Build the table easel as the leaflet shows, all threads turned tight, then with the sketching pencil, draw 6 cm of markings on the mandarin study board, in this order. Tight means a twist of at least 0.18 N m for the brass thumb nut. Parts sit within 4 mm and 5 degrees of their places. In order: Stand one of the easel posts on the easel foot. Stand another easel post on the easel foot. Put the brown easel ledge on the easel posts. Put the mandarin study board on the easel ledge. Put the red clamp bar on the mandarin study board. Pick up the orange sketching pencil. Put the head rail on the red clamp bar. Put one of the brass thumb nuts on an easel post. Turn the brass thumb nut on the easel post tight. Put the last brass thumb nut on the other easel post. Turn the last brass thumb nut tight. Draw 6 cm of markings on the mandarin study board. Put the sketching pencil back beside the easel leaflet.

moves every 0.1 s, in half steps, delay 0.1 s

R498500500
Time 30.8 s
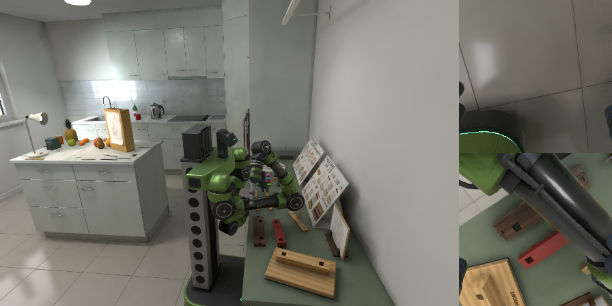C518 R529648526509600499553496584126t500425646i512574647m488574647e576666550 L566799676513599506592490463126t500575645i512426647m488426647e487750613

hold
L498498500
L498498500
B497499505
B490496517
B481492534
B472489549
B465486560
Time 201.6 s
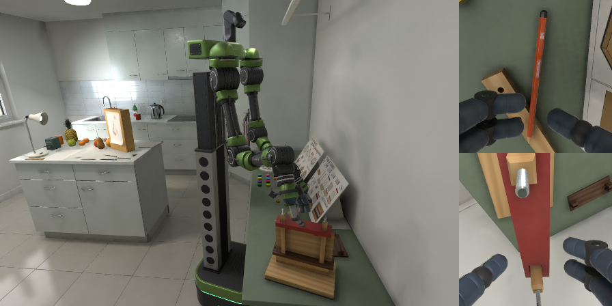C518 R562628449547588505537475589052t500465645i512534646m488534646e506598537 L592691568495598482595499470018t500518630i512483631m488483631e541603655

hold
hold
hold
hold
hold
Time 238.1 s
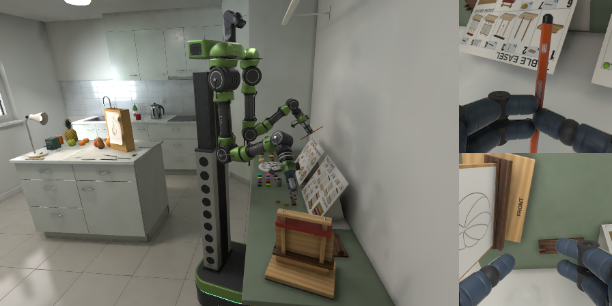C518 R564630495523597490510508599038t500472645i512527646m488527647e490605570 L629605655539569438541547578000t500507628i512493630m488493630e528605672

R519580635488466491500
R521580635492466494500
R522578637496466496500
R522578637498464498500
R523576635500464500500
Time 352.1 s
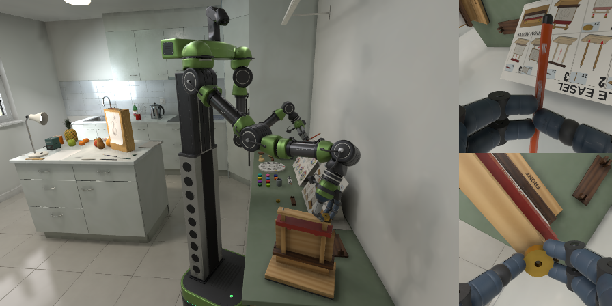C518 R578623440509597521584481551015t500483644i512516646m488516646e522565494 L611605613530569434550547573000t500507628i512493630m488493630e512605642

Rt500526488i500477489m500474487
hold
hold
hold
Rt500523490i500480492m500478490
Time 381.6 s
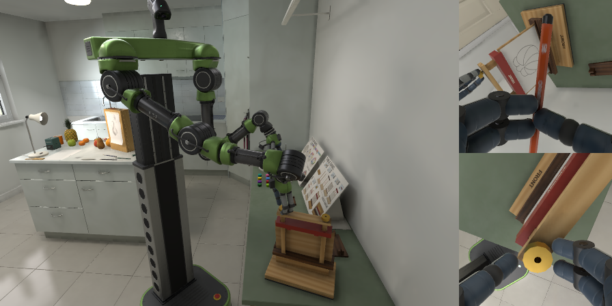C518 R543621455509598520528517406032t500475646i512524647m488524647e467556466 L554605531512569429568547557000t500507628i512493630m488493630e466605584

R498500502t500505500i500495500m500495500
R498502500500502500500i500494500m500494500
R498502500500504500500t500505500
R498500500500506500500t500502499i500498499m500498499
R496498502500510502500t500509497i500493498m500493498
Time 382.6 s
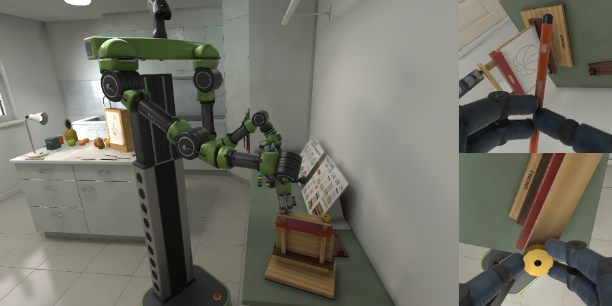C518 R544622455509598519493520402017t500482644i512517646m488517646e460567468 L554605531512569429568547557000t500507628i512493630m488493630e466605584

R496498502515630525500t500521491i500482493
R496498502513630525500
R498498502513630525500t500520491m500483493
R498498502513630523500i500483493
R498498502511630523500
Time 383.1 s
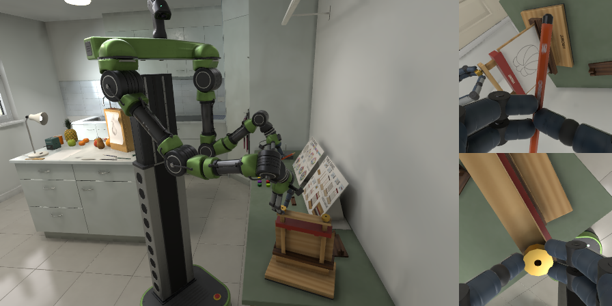C518 R544622455507598520415517449017t500482644i512517646m488517646e448583476 L554605531512569429568547557000t500507628i512493630m488493630e466605584

R498498500511624523500
R500496500507590514500
hold
hold
hold
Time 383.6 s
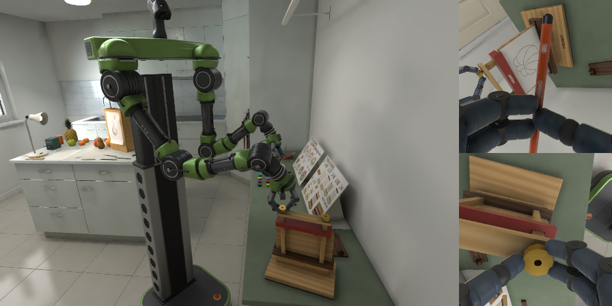C518 R544622455509597521401506513017t500482644i512517646m488517646e444587481 L554605531512569429568547557000t500507628i512493630m488493630e466605584

hold
hold
hold
R496496500500496500500t500514495i500487496m500488496
R496496500498494500500t500504499i500496499m500496499
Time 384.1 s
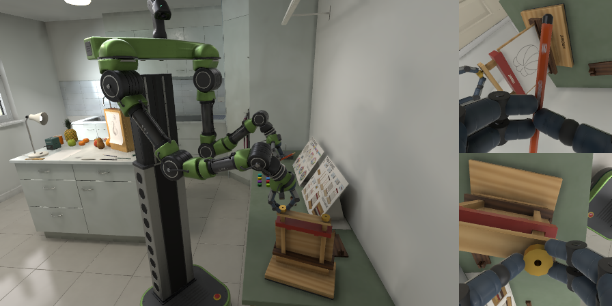C518 R544622455509598520401506514017t500482644i512517646m488517646e444587481 L554605531512569429568547557000t500507628i512493630m488493630e466605584

R496494500498488498500t500499500i500501500m500501500
R496492500498478494500t500498500i500502500m500502500
R496492500495446488500t500497500i500503500m500504500
R494494500493412482500i500503500
R496496500489388477500t500498500m500503500
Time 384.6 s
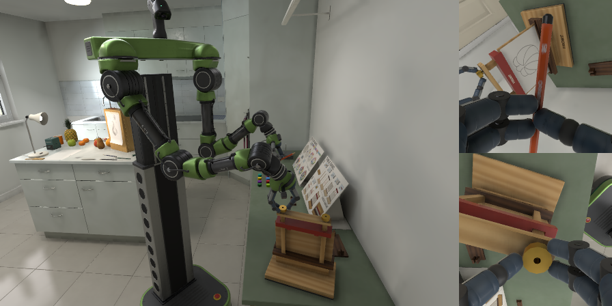C518 R544621455509598520400509500023t500479645i512520647m488519646e445586480 L554605531512569429568547557000t500507628i512493630m488493630e466605584

R498498500489376473500i500503500m500503500
R498498502490372471500t500498500
R498498500490370471500
R498496502489370473500m500501500
R496496502489370473500t500499500
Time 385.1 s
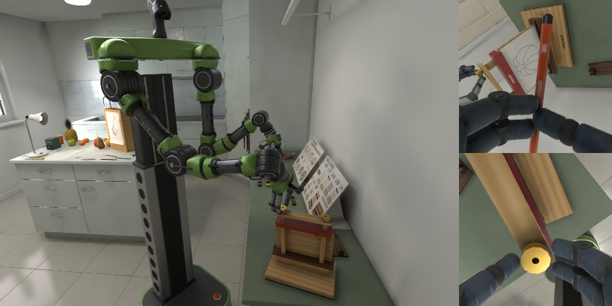C518 R544622455509598519445521419030t500476645i512523647m488523646e454575470 L554605530512569429568547557000t500507628i512493630m488493630e466605584

R496496504491370473500
R496498504491378475500
R496498504495412482500
hold
R494496502498482496500
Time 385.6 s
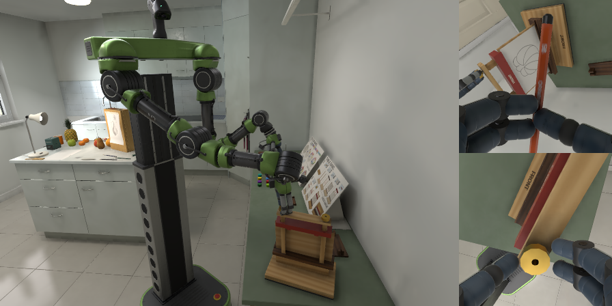C518 R544622455510598520521518404031t500476645i512523647m488523646e466558466 L554605531512569429568547557000t500507628i512493630m488493630e466605584

hold
hold
hold
R496498502
hold
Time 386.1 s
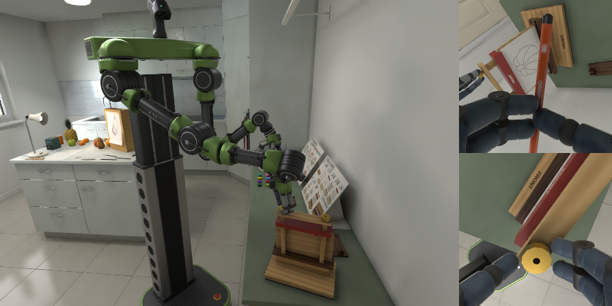C518 R544622455510598520528517406031t500476645i512523647m488523646e467556466 L554605531512569429568547557000t500507628i512493630m488493630e466605584

hold
R496500502t500502500i500496500m500497500
R496502502500502502500t500504500i500495500m500495500
R496502502500504502500i500495500
R496500502502506502500t500504500i500495500m500495500
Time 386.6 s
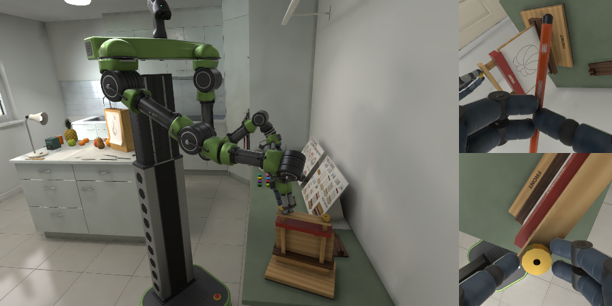C518 R544622455509598520528517405025t500478645i512520647m488521646e467555466 L554605531512569429568547557000t500507628i512493630m488493630e466605584

R496498504502510502500t500504500
R496498504502522504500t500504499i500496499m500496499
R496498502503554510500t500511496i500491497m500491497
R496498502507588516500t500516493i500487495m500487495
R496498502511614523500
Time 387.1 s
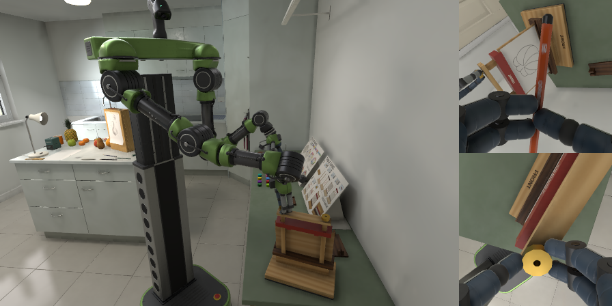C518 R544622456509598519508519402018t500482645i512516646m488517646e462564467 L554606531512569429568547557000t500507628i512493630m488493630e466605584

R496496502513624525500i500488495m500487495
R496496502515628525500t500516493i500486494m500486494
R498496502513630525500t500518492i500485494m500484494
R498496502513630523500
R498496502513630523500i500485494
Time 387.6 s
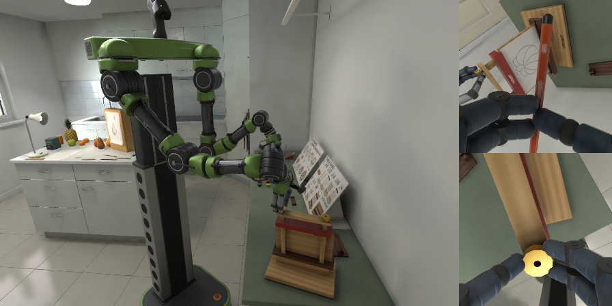C518 R544622455508598520427519435016t500483644i512515646m488517646e449581474 L554605531512569429568547557000t500507628i512493630m488493630e466605584

R498496502513630523500t500518492
R498496502511622523500
R500494502507588516500
hold
R498496500500520502500t500516494i500487495m500487495
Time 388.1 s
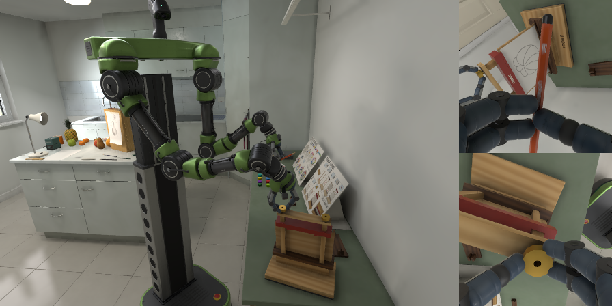C518 R544622456509597521401507510016t500483644i512515646m488516646e444587481 L554605531512569429568547557000t500507628i512493630m488493630e466605584

Rt500511495i500490496m500490496
hold
R496496500500500500500
Rt500513495
R496496500500498500500t500508497i500494498m500494498
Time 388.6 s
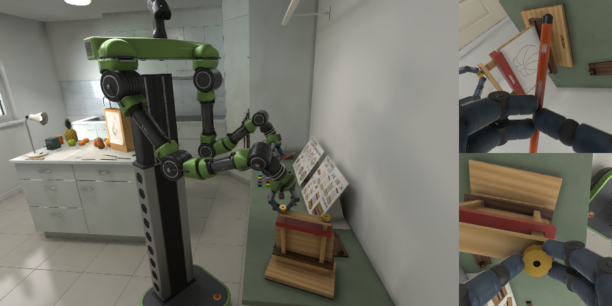C518 R544622456509598520401506515017t500482644i512515646m488516646e444587481 L554605531512569429568547557000t500507628i512493630m488493630e466605584

R496496500500496498500t500502500i500499500m500499500
R496494500498492498500t500499500i500501500m500501500
R496492498498486498500t500498500i500502500m500502500
R496492498496470494500t500497500i500503500m500504500
R494494500495436488500t500497500i500503500
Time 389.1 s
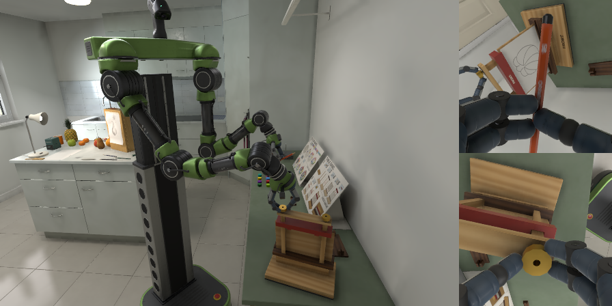C518 R544622455509598520401507509021t500480644i512518646m488519646e444586480 L554605531512569429568547557000t500507628i512493630m488493630e466605584

R496496502491402479500
R496498500489382475500t500499500i500504500m500502500
R498498500489374473500m500502500
R498498500490372471500t500499500i500503500m500502500
R498496502492370471500t500499501i500502500
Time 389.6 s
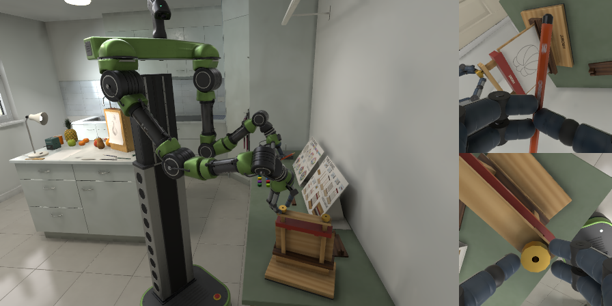C518 R544622455508598519421518441028t500477644i512522646m488522646e450580473 L554605531512569429568547557000t500507628i512493630m488493630e466605584

R498496502491370473500t500498501m500501500
R498496502489370473500
R496498504489370473500
R496498504491386475500
R496496506495424486500
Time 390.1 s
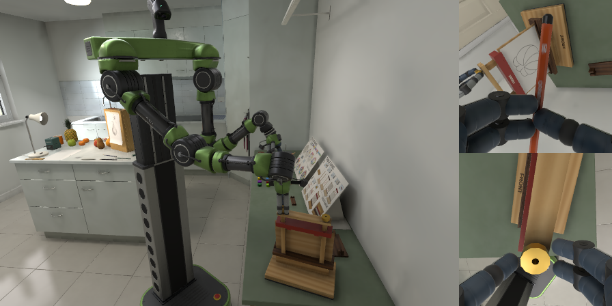C518 R544622455509598519495519402031t500475645i512524646m488523646e461565468 L554605531512569429568547557000t500507628i512493630m488493630e466605584

R494496504498462494500
hold
hold
hold
hold
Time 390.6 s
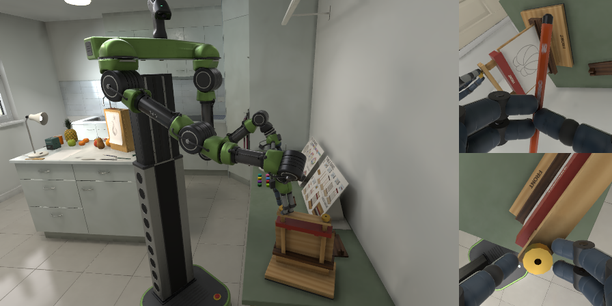C518 R544622456509598520529517406031t500475645i512524646m488523646e467555466 L554605531512569429568547557000t500507628i512493630m488493630e466605584

hold
hold
hold
R498500502t500505500i500495500m500496500
R498500502500502500500
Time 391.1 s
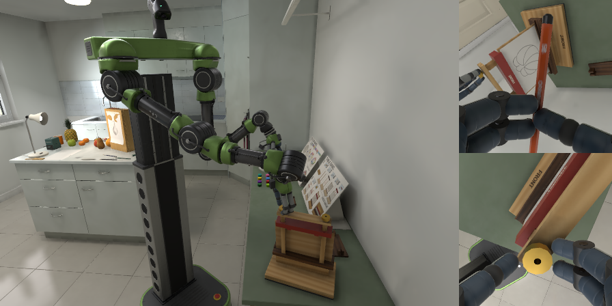C518 R544622455509598520528517406031t500475645i512524646m488523646e467555466 L554605531512569429568547557000t500507628i512493630m488493630e466605584

R498500502500504500500m500496500
R498498502500508500500t500504500i500496500m500496500
R496498502500512500500t500503499i500498499m500498499
R494500502502520504500t500514494i500490496m500490496
R496500502505552510500t500524488i500482492m500482492
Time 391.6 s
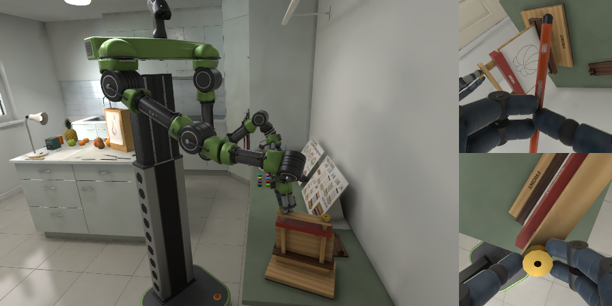C518 R544622456509598520525517405021t500480646i512518646m488519647e467556466 L554605531512569429568547557000t500507628i512493630m488493630e466605584

R496498500509588519500t500526487i500481492m500479492
R496498500511614523500t500525487i500481492m500478491
R496496502513624525500t500525487i500481492m500477491
R496496502513628525500t500526487
R496496502513630525500i500480492
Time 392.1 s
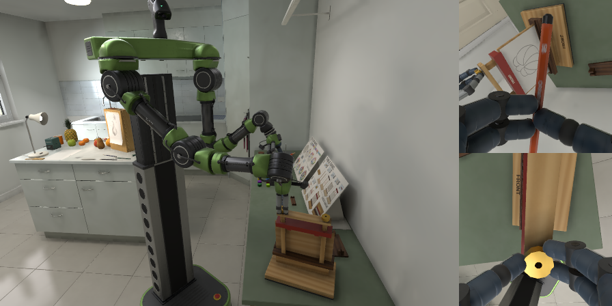C518 R544623455508598519466521408016t500484643i512515645m488519646e457571469 L554605531512569429568547557000t500507628i512493630m488493630e466605584

R496496502513630525500m500476490
R498496502513630523500
R498496502511630523500
R498494502511624523500
R498494502507590514500t500525487i500482492m500477490
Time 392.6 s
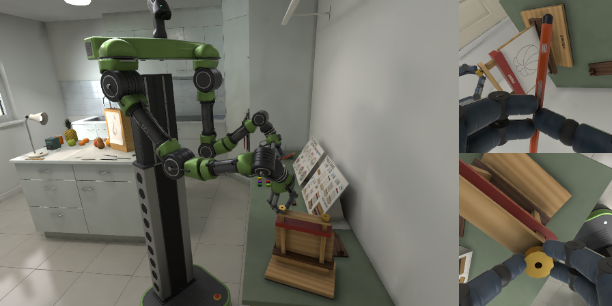C518 R544623455508598520404513475016t500484644i512515645m488518646e446584477 L554605531512569429568547557000t500507628i512493630m488493630e466605584

R500494500
Rt500524488m500478491
Rt500519492i500486495m500482493
R498496500498502500500t500516493i500489496m500484494
hold
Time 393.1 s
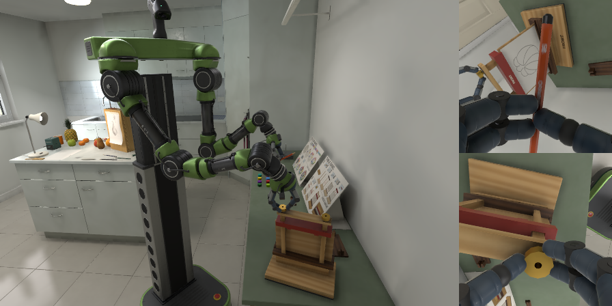C518 R545622455509597520401506514016t500483644i512515645m488518646e444587481 L554605531512569429568547557000t500507628i512493630m488493630e466605584

hold
R496498500
hold
Rt500512495i500492497m500489496
R496496500500496498500t500503499i500498499m500497499
